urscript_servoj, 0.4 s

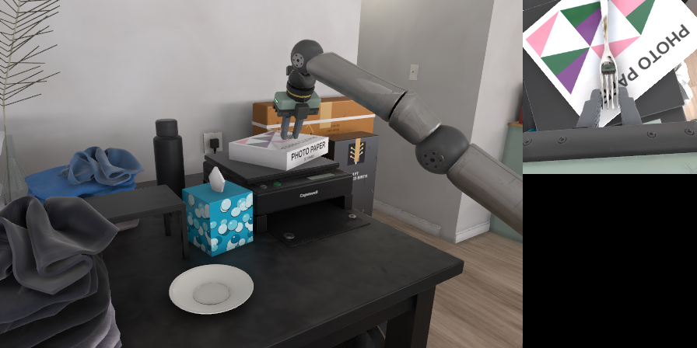R joints 61 52 -21 15 3 93 32, 300 -664 211, -9 -42 -90, -98 20 0, 23. Torso joints 384. Camera 877 173 414, -48 -82 -30, -86 50 0
servoj([1.0636, 0.9059, -0.3579, 0.2532, 0.0524, 1.6232, 0.5522])
rq_move(201)
set_torso([0.384])

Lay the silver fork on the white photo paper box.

servoj([1.0421, 0.8513, -0.3603, 0.4268, 0.0493, 1.5023, 0.5274])
rq_move(254)
set_torso([0.386])
